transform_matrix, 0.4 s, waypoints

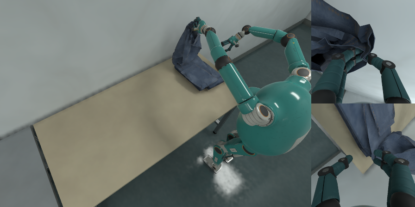R 627 -263 187, 27 56 -78, 34 70 62, 50, tips 0 -34 146, 12 33 147, -12 33 147. L 811 -49 423, 91 -33 -25, 24 -9 97, 0, tips 0 9 146, 12 -8 147, -12 -6 147. Base. Camera -20 960 1195, 43 -35 -83, -59 -81 3
right matrix: -0.900 0.340 0.274 0.627 0.437 0.703 0.561 -0.263 -0.002 0.625 -0.781 0.187; gripper: 0.050; thumb: 0.000 -0.034 0.146; index: 0.012 0.033 0.147; middle: -0.012 0.033 0.147
left matrix: 0.346 0.239 0.907 0.811 0.938 -0.087 -0.335 -0.049 -0.001 0.967 -0.254 0.423; gripper: 0.000; thumb: 0.000 0.009 0.146; index: 0.012 -0.008 0.147; middle: -0.012 -0.006 0.147
base: 0.000 0.000 0.000

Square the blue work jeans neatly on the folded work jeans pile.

right matrix: -0.900 0.340 0.274 0.627 0.436 0.703 0.562 -0.263 -0.002 0.625 -0.781 0.187
left matrix: 0.346 0.227 0.910 0.817 0.938 -0.085 -0.335 -0.049 0.001 0.970 -0.243 0.425; thumb: 0.000 -0.024 0.125; index: 0.012 0.018 0.132; middle: -0.012 0.018 0.133
